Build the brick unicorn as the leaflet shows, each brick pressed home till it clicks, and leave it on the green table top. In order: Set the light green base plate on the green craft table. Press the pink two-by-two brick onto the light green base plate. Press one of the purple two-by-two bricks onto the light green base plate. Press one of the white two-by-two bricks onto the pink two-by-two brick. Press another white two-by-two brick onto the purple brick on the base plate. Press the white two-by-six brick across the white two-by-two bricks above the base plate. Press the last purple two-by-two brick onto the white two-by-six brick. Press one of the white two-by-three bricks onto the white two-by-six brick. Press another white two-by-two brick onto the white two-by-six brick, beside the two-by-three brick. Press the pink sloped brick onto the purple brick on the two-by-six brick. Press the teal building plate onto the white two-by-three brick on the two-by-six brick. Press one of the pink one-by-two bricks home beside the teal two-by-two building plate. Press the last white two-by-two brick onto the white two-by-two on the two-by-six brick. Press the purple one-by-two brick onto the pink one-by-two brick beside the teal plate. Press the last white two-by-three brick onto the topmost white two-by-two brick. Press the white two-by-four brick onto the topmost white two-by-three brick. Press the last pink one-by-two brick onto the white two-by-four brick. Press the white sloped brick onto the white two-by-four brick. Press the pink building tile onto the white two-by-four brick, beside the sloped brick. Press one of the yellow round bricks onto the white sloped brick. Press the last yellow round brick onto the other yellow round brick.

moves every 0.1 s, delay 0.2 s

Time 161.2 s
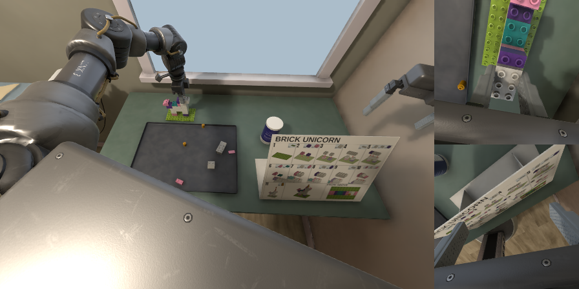C559 R614580318500600500592500461110e626498258 L455646407500600500505500600030e431550357 E523558

L499500500
L499496500
L499495500
L500496500
L501500499
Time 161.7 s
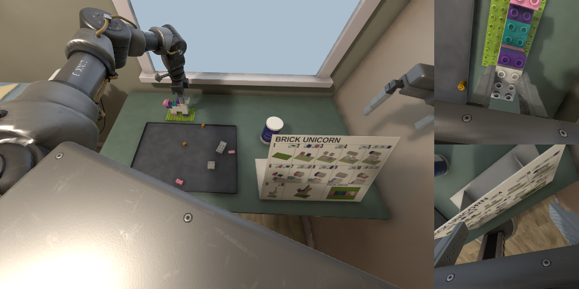C559 R614580318500600500592500461110e626498258 L455646407500600500505500600030e430550356 E523558

L500503500
L500504500
L500504501
L500505500
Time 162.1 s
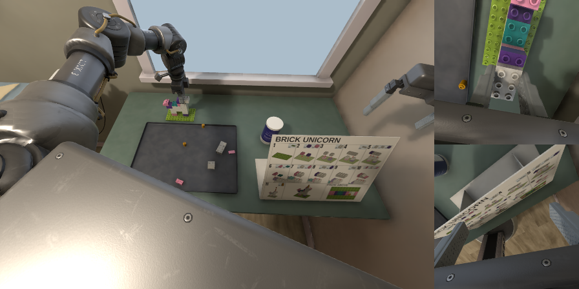C559 R614580318500600500592500461110e626498258 L455645407500600500505500600030e430550357 E523558

L500507500
L500509500
L500511500
hold
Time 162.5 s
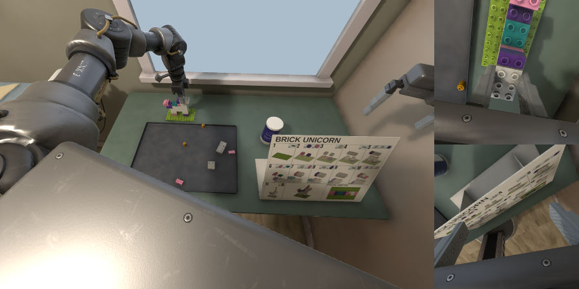C559 R614580318500600500592500461110e626498258 L455646407500600500505500600030e431551357 E523558

hold
L500505500
L500502500
L500501500
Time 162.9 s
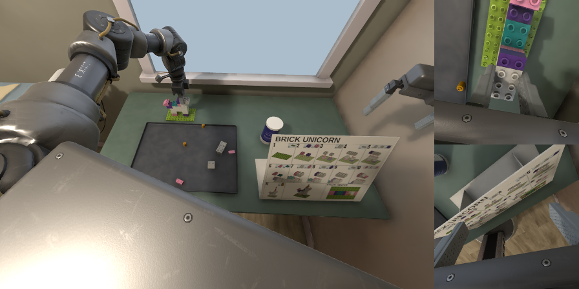C559 R614580318500600501592500461110e626498258 L455647408500600500505500600030e431551357 E523558

hold
hold
L500501500500501500515
hold
hold
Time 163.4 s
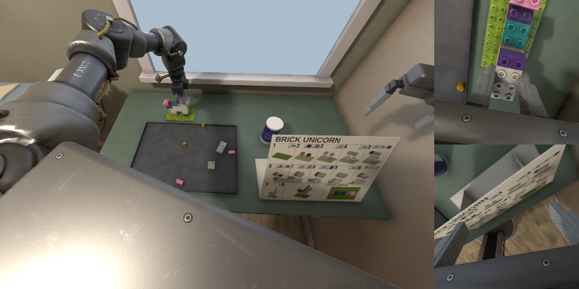C559 R614580318500600500592500461110e626498258 L455647407500600500505500600030e431551357 E523558

hold
L500498499
L500492499
L501484498
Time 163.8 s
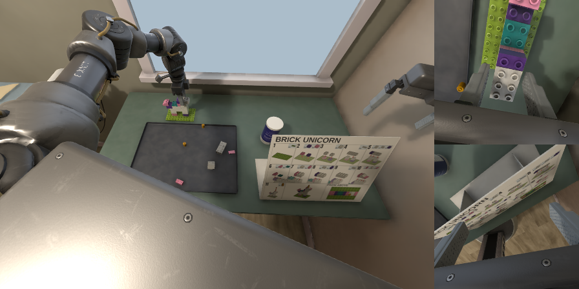C559 R614580318500600500592500461110e626498258 L455647407500600500506500600045e431551356 E523558

L508479490
L517480479
L530493463
L538507453499502500500
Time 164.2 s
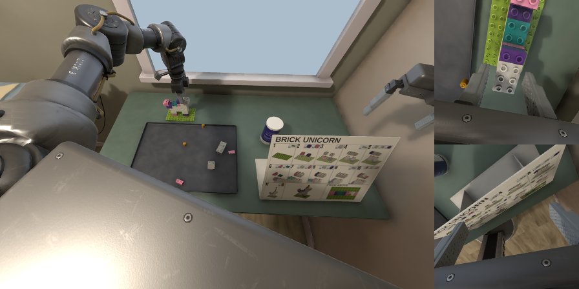C559 R614580318500600500592500461110e626498258 L456643406500600500506500600045e429548356 E523558

L541516450499515500500
L538516454500529500500
L534515459500542500500
L531514462499548500500e519498503
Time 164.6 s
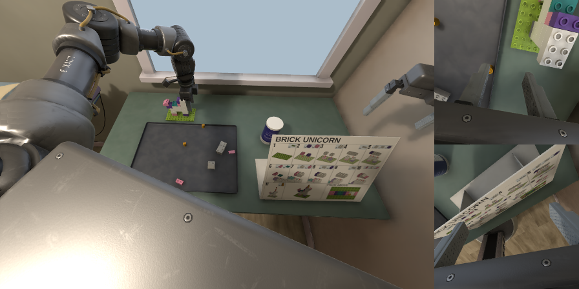C559 R614580318500600500592500461110e626498258 L469643390500600500513500599045e427547356 E523558

L529513464499551500500
L530513464499552500500
L530513463500553500500
L530513464500552500500
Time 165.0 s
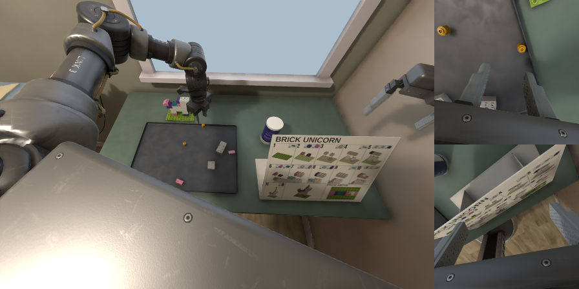C559 R614580318500600500592500461110e626498258 L482648375500600500567500575045e433547357 E523558

L530513464500552500500e533501500
L529514464499550500500e535502499
Re500500501 L529516465500547500500e532510498
L527518467500540500500e529520497
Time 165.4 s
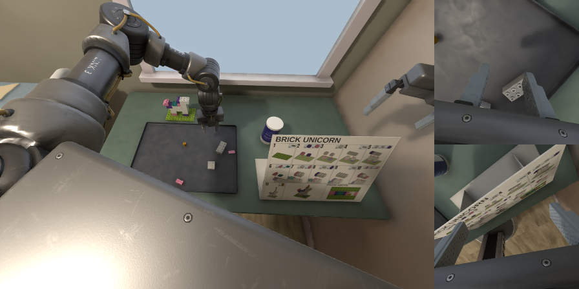C559 R614580318500600500592500461110e626498258 L493654360500600500599500513045e445548357 E523558

Re500500500 L519519477500525500500
L509518488499511500500
L503511497
hold
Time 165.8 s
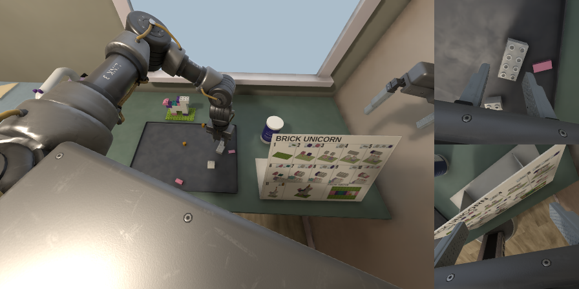C559 R613579318500600500592500461110e626497258 L503659348499600500592501461045e456552356 E523558

hold
hold
L500503500
L500507500
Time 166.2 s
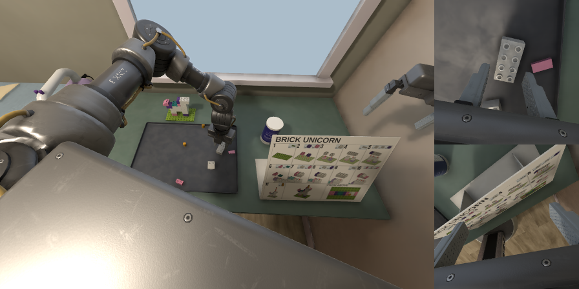C559 R614580318500600500592500461110e626498258 L504663347500600500591500459045e458556356 E523558

L500515500
L500519500
L500517500
L500512500
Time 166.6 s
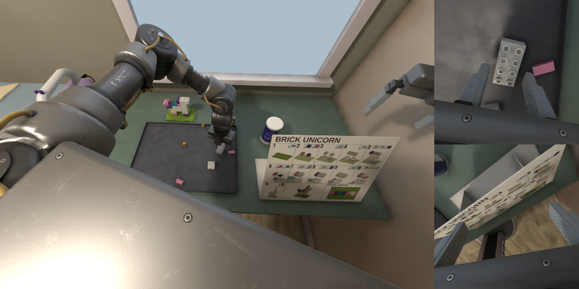C559 R614580318500600500592500461110e626498258 L504667347500600500591500459045e458558355 E523558

hold
hold
hold
L500500500500500499482
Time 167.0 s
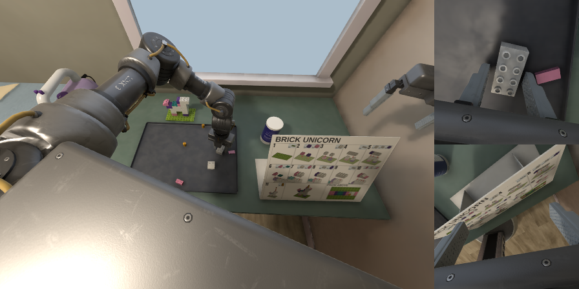C559 R614580318500600500592500461110e626498258 L504671347500600500591500459045e459562355 E523558

hold
hold
L500500499
L500500499500500501494
hold
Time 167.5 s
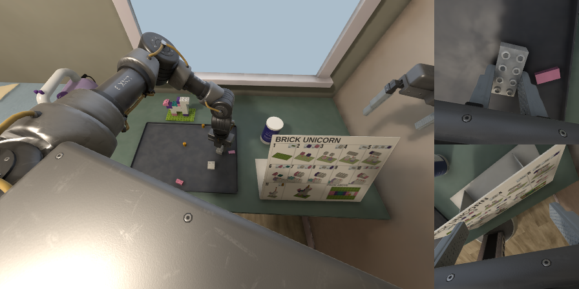C559 R614580318500600500592500461110e626498258 L504671347501600500591499459031e458562355 E523558

hold
hold
L500494500
L499485501
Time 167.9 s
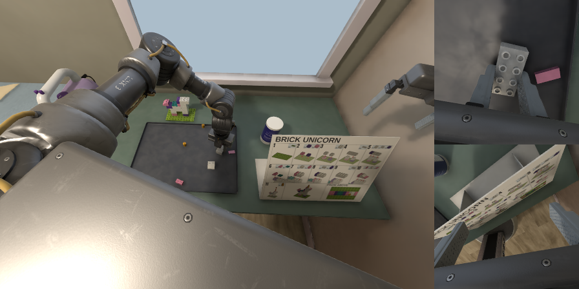C559 R614580318500600500592500461110e626498258 L504671347500600500591500459030e459562355 E523558

L496471506500503499500
L490462514500508500500
L478461528500517500500
L467467540500526500500e461475504
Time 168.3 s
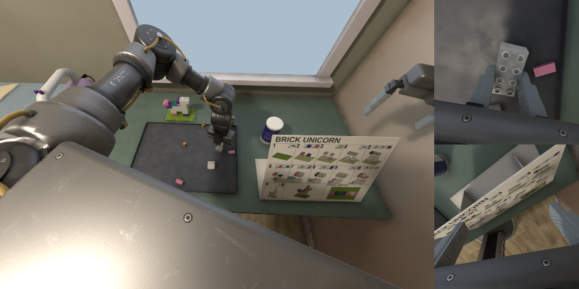C559 R613580318500600500592500461110e626498258 L503664348500600500590500457030e457558355 E523558

L459473549500531500500
L457476553500532500500
L458477553500532500500e468483498
L459477552500532500500e471486497
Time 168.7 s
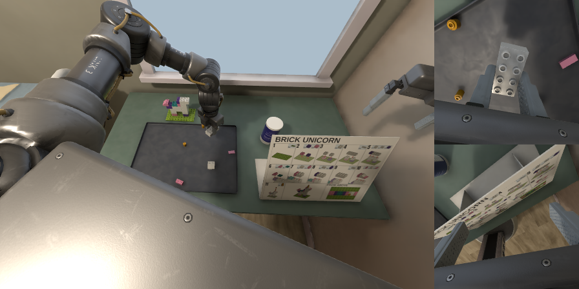C559 R614580318500600500592500461110e626498258 L491652364500600500570500429030e444547357 E523558

L458476552500533501500e473491497
L459476553501533500500e480496498
L459478551500532500500e485498498
L459481550500531500500e493500499
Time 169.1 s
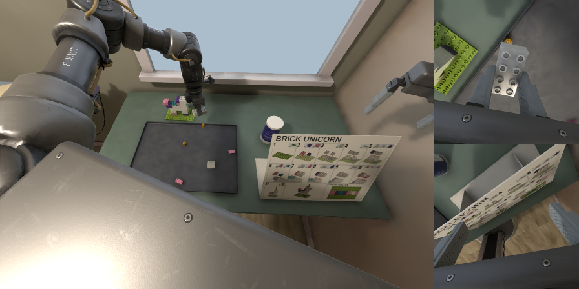C559 R613579318500600500592500461110e626497258 L475642385500600500534500406030e431540356 E523558

L465487543500524501500e501503501
L473493536501516501500e507507502
L484506520501508501500e507512502
L493513508e504513501
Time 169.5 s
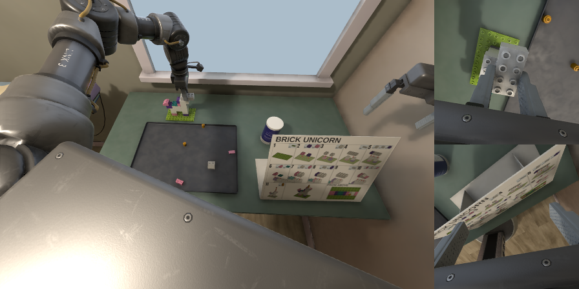C559 R614580318500600500592500461110e626498257 L460636403501600499499499400030e428541356 E523558

L499510502500501500500e501509502
L500505500
hold
hold
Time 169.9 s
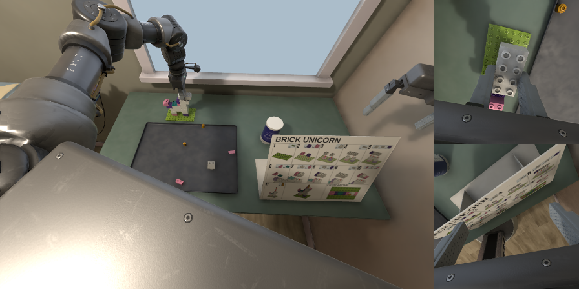C559 R614580318500600500592500461110e626498258 L457639407500600500494500400030e430545356 E523558

hold
L501502500
L502504500
L501505500500499500500
L501504500
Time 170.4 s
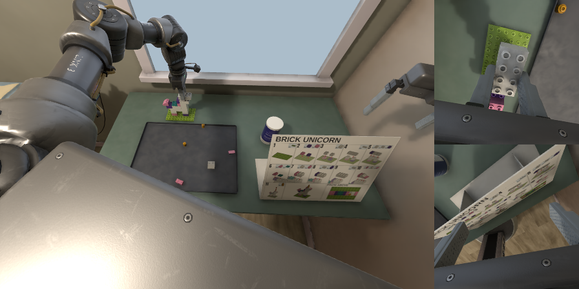C559 R614580318500600500592500461110e626498258 L457640407500600500494500400030e431546357 E523558

L501502500
L502501500
L500501501
L499501501
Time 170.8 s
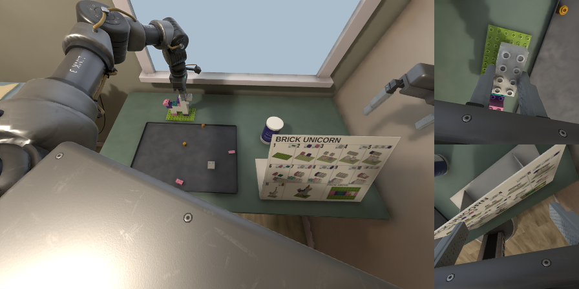C559 R614580318500600500592500461110e626498258 L458641407500600500495500400030e431547357 E523558

L498500500
L499500498
L500500498
L502500499
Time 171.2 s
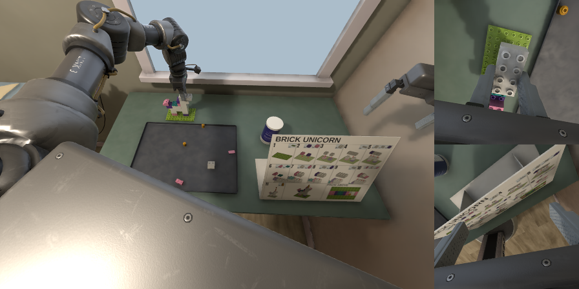C559 R613580318500600500592500461110e626498258 L457641407500600500495500400030e431547357 E523558

L501500500
L499501501
L498504501
L499507501
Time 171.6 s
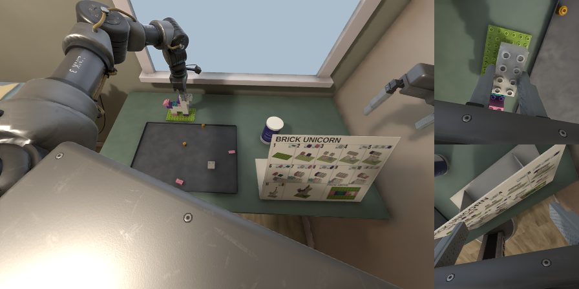C559 R614580318500600500592500461110e626498258 L458641407500600500495500400030e431547357 E523558

L499511501
L499514501
hold
hold
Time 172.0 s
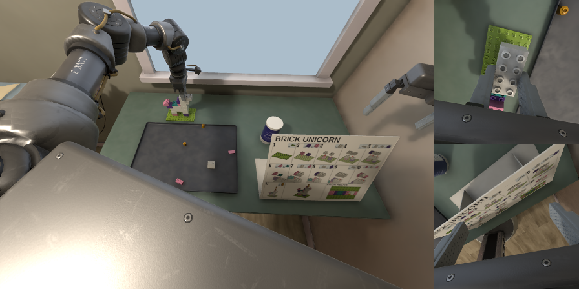C559 R614580318500600501592500461110e626498259 L458642408500600500495500400030e432548358 E523558

L499506501
L499501500
hold
L499500500
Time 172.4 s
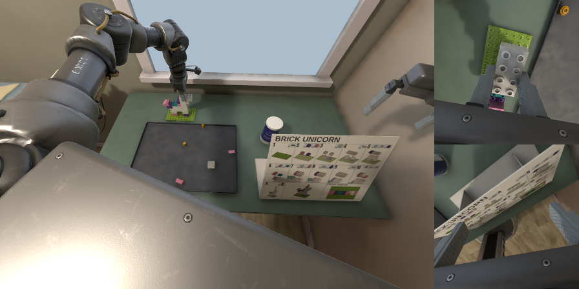C559 R613580318500600501592500461110e626498258 L458642407500600500495500400030e432548357 E523558

hold
hold
hold
L500500500500500500517
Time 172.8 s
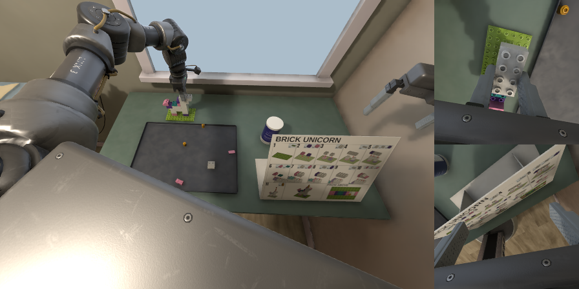C559 R614580318500600500592500461110e626498258 L458642407500600500495500400030e431547357 E523558

hold
hold
hold
hold
hold
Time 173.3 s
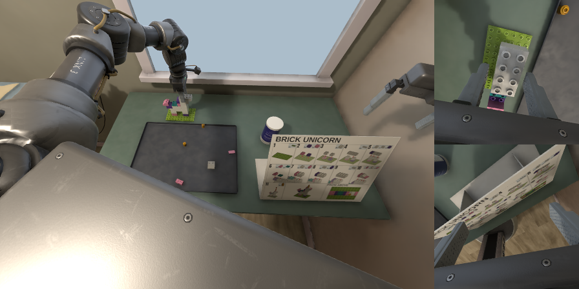C559 R614580318500600500592500461110e626498258 L458642407500600500495500400047e431547357 E523558

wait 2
R500497500e500497500 L500498500e500497500
R500491500e500490500 L500491500e500491500
R500482500e500482500 L500482500e500482500
R499477499e500478500 L500477499e500477500
R499477499e500478500 L500477499e500477500
R500484499e501483500 L500483499e500483500
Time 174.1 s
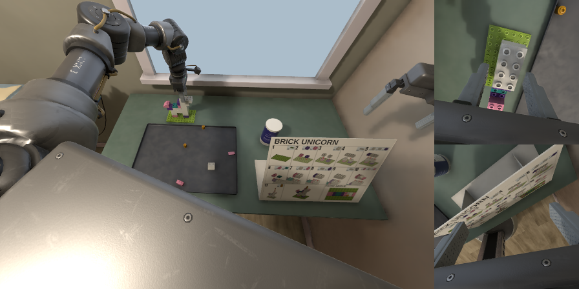C559 R614580318500600500592500461110e626499257 L458642407500600500495500400047e431548356 E523558

R501492500
hold
hold
hold
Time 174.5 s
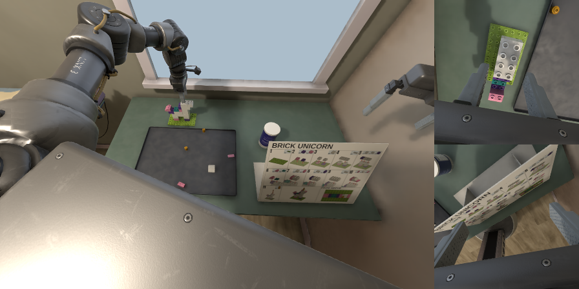C559 R614580318500600500592500461110e626498258 L458642407500600500495500400047e431548357 E523558

hold
L500500494500499500500
L500501486500496500500
L500506471500491500500
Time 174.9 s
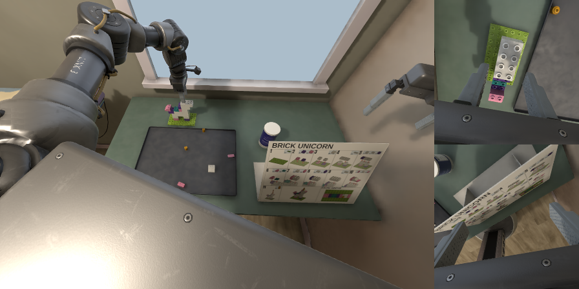C559 R614580318500600500592500461110e626498258 L458642407500600500495500400047e431547357 E523558

L500510458500485500500
L499515444500480500500
L500516436500477500500
L501517432500475500500
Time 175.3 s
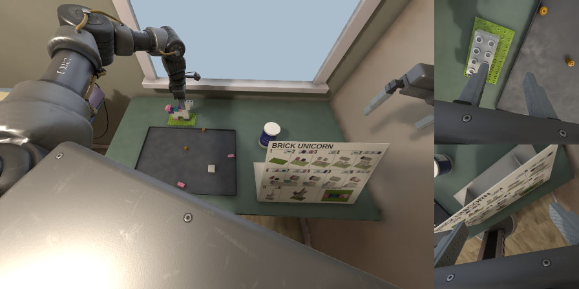C559 R614580318500600500592500461110e626498257 L458645394500600500509500400047e422548355 E523558

R500500500 L502518431500475500500
L501518431500475500500
L501518431499475500500e487515494
L501518431499475499500e494514496
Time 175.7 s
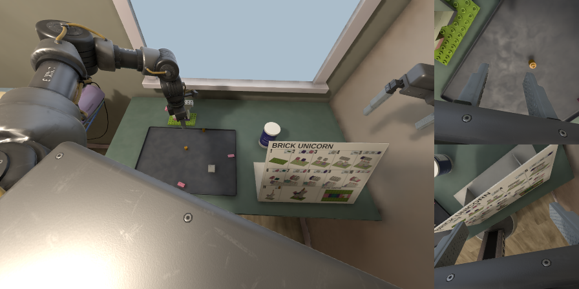C559 R614580318500600500592500461110e626498258 L458652369500600501541501409047e409553351 E523558

L501518431499475499500e499518497
L500518431499475500500
L501518432499475500500
L501518432500475500500
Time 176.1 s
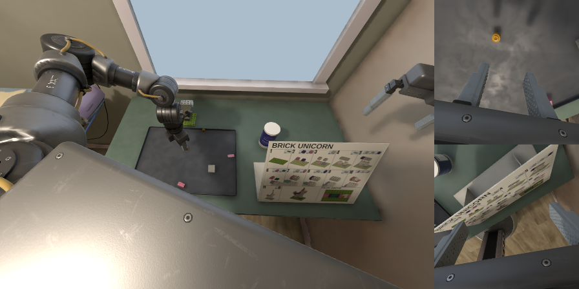C559 R613580318500600500592500461110e626498258 L458659342500600501569500427047e405559349 E523558

L501518433500475500500
L501519439500480500500e532535502
L501520450499486500500e531533499
L500520469500493500500
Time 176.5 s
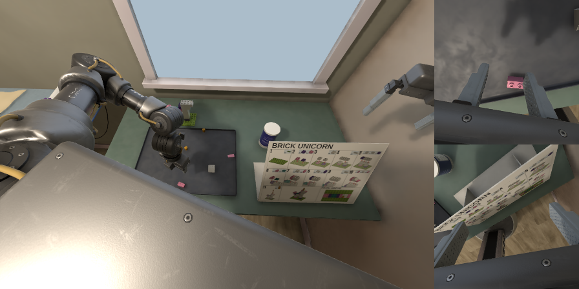C559 R613580318500600500592500461110e626498258 L458666316500600501588500453047e412571350 E523558

L500517486500497500500
L500511496
hold
hold
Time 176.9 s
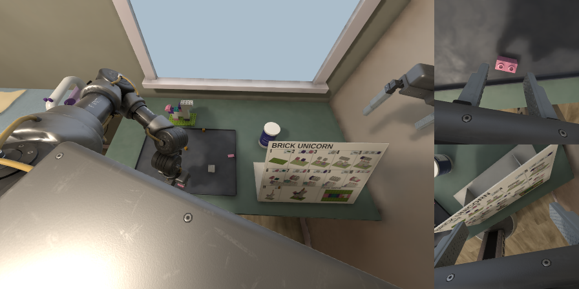C559 R613580318500600500592500461110e626498258 L458673305500600500592500462047e420582349 E523558

hold
L500503501
L499507501
L499514501
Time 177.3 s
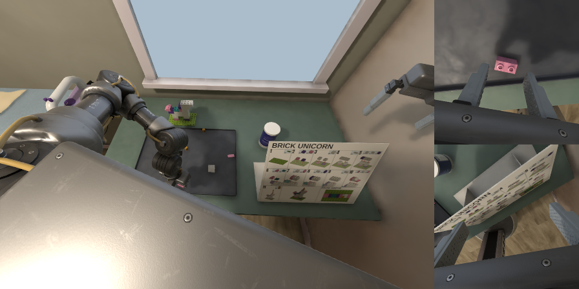C559 R613580318500600500592500461110e626498258 L459673305500600500592500461047e420583348 E523558

L499519501
L500518500
L500512500
L500506500
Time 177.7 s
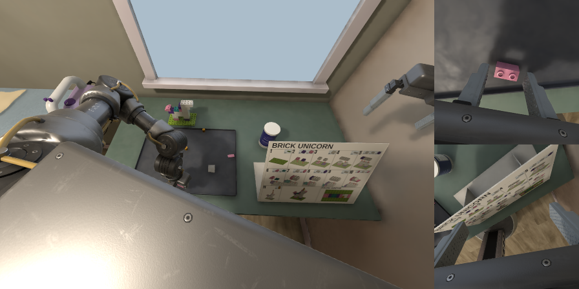C559 R613580318500600500592500461110e626498258 L458679305500600500592500462047e417586346 E523558

hold
hold
hold
L500499500500500500480
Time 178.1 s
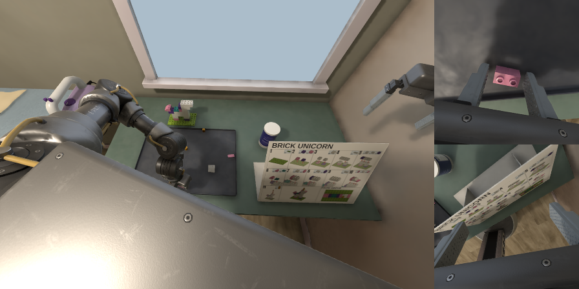C559 R613580318500600500592500461110e626498258 L458681305500600500592500462047e416588345 E523558

hold
hold
hold
hold
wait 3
